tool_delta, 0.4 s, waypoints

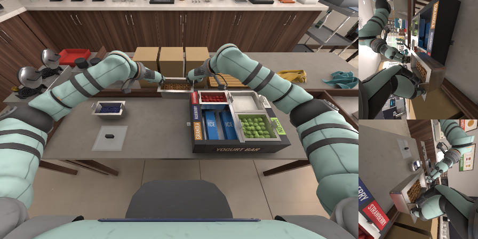R 66 372 461, 2 86 51, -100 0 5, 0, tips 14 33 104, 18 44 105, 6 44 105. L -100 372 468, 3 76 65, -100 0 4, 0, tips 12 -35 104, 19 -46 105, 6 -46 106. Base. Head 0 50. Camera 607, 0 83 56, 100 0 0

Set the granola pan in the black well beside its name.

R553431476499501498501t503530483i498481490m498488494 L549430466499500499500t504469482i498515493m498517489 B500500500 E500500
